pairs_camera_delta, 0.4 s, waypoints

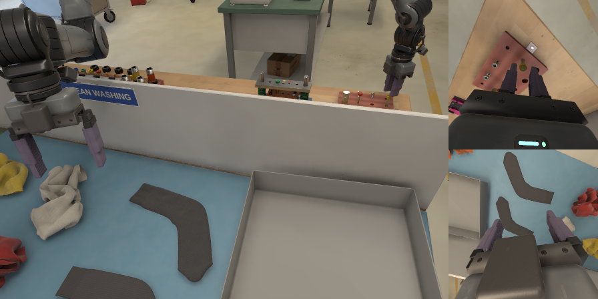R -267 23 526, 13 88 46, -98 18 -6, 94. L 612 -216 1115, 9 74 67, 17 65 -74, 28. Base. Camera 727, -9 -74 -66

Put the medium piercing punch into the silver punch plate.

R: position x=+0 y=+0 z=+0 | L: position x=+1 y=+13 z=+12 | base forward=+0 left=+0 turn_left=+0.0
